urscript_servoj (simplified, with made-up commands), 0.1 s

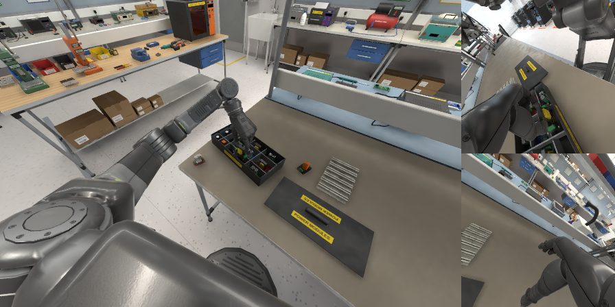R joints 136 84 -106 120 -105 95 -121, 381 -424 1173, 0 0 -100, 88 -48 0, 96, tips 15 -12 123, 21 106 124, 4 106 125, -13 107 122, -28 104 102. L joints 59 29 -43 74 93 -104 -78, 476 162 962, -1 -1 -100, 45 89 -2, 18, tips 15 -24 124, 15 -70 125, 7 -45 62, -10 -43 56, -22 -42 51. Torso joints 335. Base. Head 23 49. Camera 70 30 1423, 59 26 -76, 40 -92 -1
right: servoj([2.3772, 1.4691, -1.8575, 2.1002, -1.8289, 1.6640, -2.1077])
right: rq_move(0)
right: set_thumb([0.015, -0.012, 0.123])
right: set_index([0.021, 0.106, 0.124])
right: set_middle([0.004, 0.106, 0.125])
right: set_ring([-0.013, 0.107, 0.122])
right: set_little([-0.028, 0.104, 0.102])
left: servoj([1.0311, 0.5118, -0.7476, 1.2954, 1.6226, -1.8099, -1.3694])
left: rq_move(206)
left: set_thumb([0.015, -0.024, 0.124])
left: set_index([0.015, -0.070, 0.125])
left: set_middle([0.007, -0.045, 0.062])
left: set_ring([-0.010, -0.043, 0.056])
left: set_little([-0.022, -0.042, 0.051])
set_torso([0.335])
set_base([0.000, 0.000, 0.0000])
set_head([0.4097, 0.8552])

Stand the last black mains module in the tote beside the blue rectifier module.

left: servoj([1.0121, 0.5035, -0.7574, 1.2713, 1.6047, -1.7941, -1.4074])
left: rq_move(246)
left: set_thumb([0.016, -0.038, 0.121])
left: set_index([0.016, -0.057, 0.122])
left: set_middle([0.007, -0.045, 0.063])
left: set_ring([-0.010, -0.044, 0.056])
left: set_little([-0.021, -0.041, 0.052])
set_base([0.000, 0.000, 0.0001])
